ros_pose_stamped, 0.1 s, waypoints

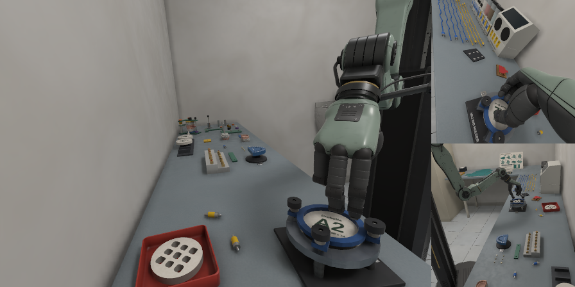R 600 190 125, 0 0 -100, 96 28 0, 33, tips 19 30 148, 31 82 150, 8 82 150, -13 48 79. Camera 929 355 317, -44 -86 -25, -88 48 -8
pose: {position: {x: 0.5996, y: 0.1899, z: 0.1246}, orientation: {x: 0.599, y: 0.801, z: -0.001, w: 0.001}}
gripper: {position: 0.0330}
thumb: {thumb_x: 0.0189, thumb_y: 0.0302, thumb_z: 0.1484}
index: {index_x: 0.0306, index_y: 0.0824, index_z: 0.1503}
middle: {middle_x: 0.0083, middle_y: 0.0821, middle_z: 0.1500}
ring: {ring_x: -0.0134, ring_y: 0.0484, ring_z: 0.0793}

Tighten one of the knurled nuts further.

pose: {position: {x: 0.6120, y: 0.1586, z: 0.1242}, orientation: {x: 0.398, y: 0.917, z: -0.001, w: 0.002}}
gripper: {position: 0.0343}
thumb: {thumb_x: 0.0190, thumb_y: 0.0300, thumb_z: 0.1480}
index: {index_x: 0.0308, index_y: 0.0826, index_z: 0.1503}
middle: {middle_x: 0.0082, middle_y: 0.0827, middle_z: 0.1502}
ring: {ring_x: -0.0131, ring_y: 0.0488, ring_z: 0.0784}
